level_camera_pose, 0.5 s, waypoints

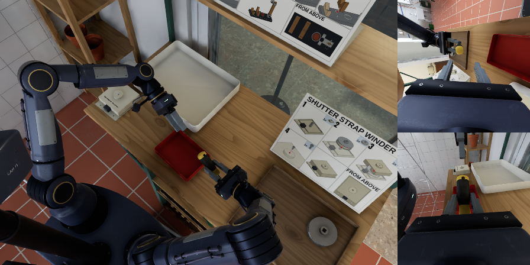R 43 974 382, -67 27 69, 72 0 69, 32. L -69 900 502, 57 55 -61, -38 84 40, 52. Base. Camera 1157, 0 88 47, 100 0 0
R511743345433527569572500569032 L483725375557555439462584540052 B500500500

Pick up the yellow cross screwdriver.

R497738360433518572573500568000 L483725376
